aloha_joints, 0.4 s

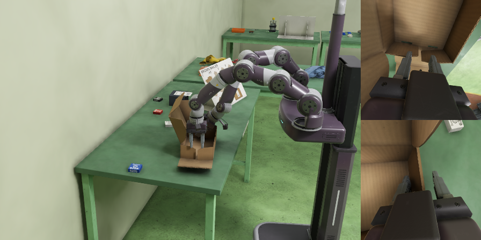R joints -15 42 41 80 -120 29 126, 562 -153 47, 59 -28 -75, -3 -94 33, 55. L joints -9 59 6 71 1 46 -84, 555 107 85, -3 0 -100, -100 4 3, 43. Torso joints 733. Base. Camera 440 1928 965, 10 -92 -38, -99 -11 0
[-0.161, 1.022, 0.103, 1.238, 0.011, 0.807, -1.462, 0.46, -0.260, 0.726, 0.707, 1.397, -2.094, 0.512, 2.200, 0.59, 0.733, 0.000, 0.000, 0.000]

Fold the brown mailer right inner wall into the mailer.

[-0.160, 1.053, 0.103, 1.219, 0.013, 0.818, -1.468, 0.46, -0.248, 0.756, 0.712, 1.372, -2.104, 0.520, 2.192, 0.58, 0.732, 0.000, 0.000, 0.000]
